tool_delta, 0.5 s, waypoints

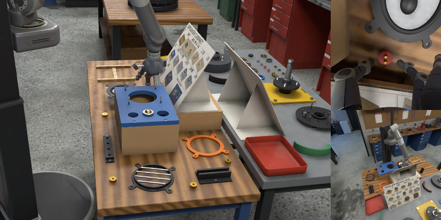R -25 834 1767, -1 100 3, -39 -3 92, 60, tips 0 -43 176, 30 125 157, 0 41 178, -30 125 157. Base. Camera 1694, 2 47 88, 100 -5 0

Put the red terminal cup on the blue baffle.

R500499530500500500500t500500499i500500500m500500500r500500500 B500500501
